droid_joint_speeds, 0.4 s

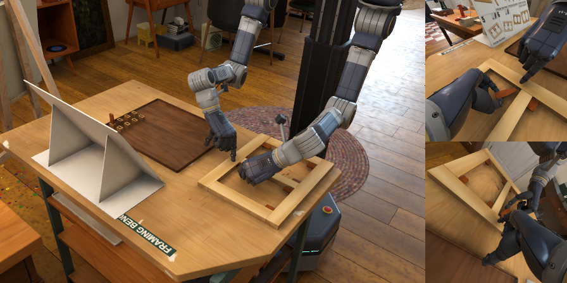R joints -1 33 -14 73 37 -89 -76, 516 -44 34, 14 -8 -99, -1 100 -9, 67, tips 15 -9 124, 15 102 125, 6 43 74, -10 40 66, -21 39 60. L joints 2 30 4 65 41 -80 -26, 543 86 20, -28 -44 -85, -87 50 4, 5, tips 16 -32 124, 16 -60 125, 7 -45 62, -10 -43 56, -22 -42 51. Torso joints 578. Base. Camera 1354 568 778, -65 -50 -56, -63 78 3

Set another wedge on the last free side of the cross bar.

[0.00, 0.00, 0.00, 0.00, 0.00, 0.00, 0.00, 0.31, 0.000, 0.000, 0.000, 0.000, 0.000, 0.000, 0.000, 0.000, 0.000, 0.000, 0.000, 0.000, 0.000, 0.000, 0.000, -0.06, 0.04, -0.04, -0.05, -0.07, -0.02, 0.13, 1.00, 0.000, 0.000, 0.000, 0.000, 0.000, 0.000, 0.000, 0.000, 0.000, 0.000, 0.000, 0.000, 0.000, 0.000, 0.000, 0.000, 0.000, 0.000, 0.000]
